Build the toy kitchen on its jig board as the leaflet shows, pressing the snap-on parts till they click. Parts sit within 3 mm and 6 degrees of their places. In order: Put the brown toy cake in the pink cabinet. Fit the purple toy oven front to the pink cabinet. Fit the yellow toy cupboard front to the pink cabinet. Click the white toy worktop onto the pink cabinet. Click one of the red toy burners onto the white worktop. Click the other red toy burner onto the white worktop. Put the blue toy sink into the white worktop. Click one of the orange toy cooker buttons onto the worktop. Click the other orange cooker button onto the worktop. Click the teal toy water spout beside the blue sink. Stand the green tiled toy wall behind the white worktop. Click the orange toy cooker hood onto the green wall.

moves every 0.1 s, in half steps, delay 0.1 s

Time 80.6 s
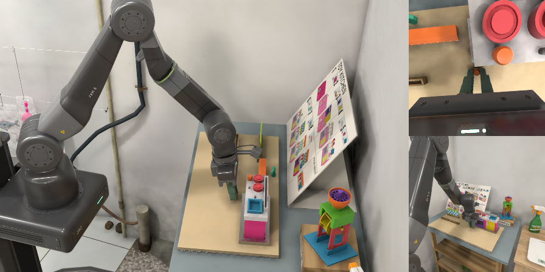C535 R524762550519598498490500401013e467632558

R504426499
R503410497
R510404490
R519406475
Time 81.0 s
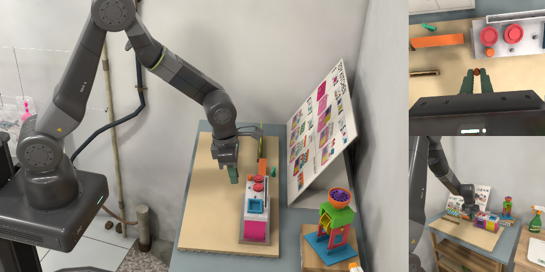C535 R524744550520598498490500401013e457625557

R530420450
R538440432
R538484440
R528524459
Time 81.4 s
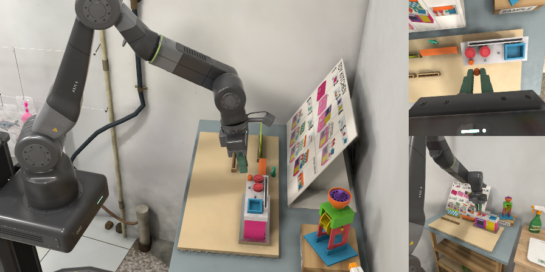C535 R530729538519598499490501401013e450621551

R516542480
R509538494
R504524501
hold
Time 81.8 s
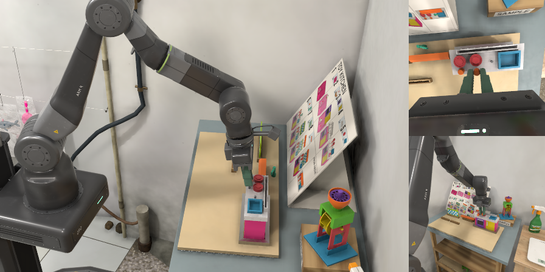C535 R532736534519598498490500401013e456624549

hold
hold
R504504501
R504508501
R504512501
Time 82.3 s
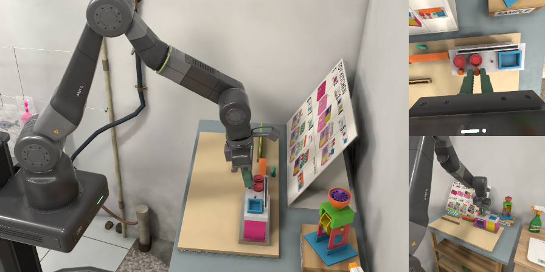C535 R532736534519598498490500401013e457624549

R504512501
R504512501
R504512501
R504512501
